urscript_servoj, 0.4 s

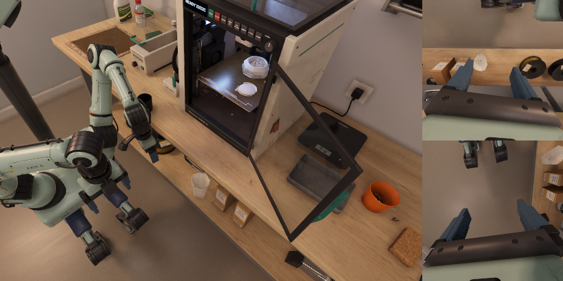R joints -50 18 5 66 -25 103 48, 296 26 884, 0 0 -100, 0 100 0, 94. L joints -15 -34 -2 132 -30 74 97, 151 259 733, 2 8 -100, -98 19 -1, 74. Torso joints 7. Camera 700 -49 1558, -39 50 -77, 73 68 7
servoj([-0.8798, 0.3199, 0.0801, 1.1504, -0.4360, 1.7959, 0.8433]) # right
rq_move(0) # right
servoj([-0.2647, -0.5975, -0.0293, 2.3123, -0.5171, 1.2865, 1.6973]) # left
rq_move(54) # left
set_torso([0.007])

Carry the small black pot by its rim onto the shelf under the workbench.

servoj([-0.8801, 0.3191, 0.0801, 1.1521, -0.4366, 1.7943, 0.8438]) # right
servoj([-0.2150, -0.7854, 0.1911, 2.1747, -0.5782, 1.6918, 1.6785]) # left
rq_move(81) # left
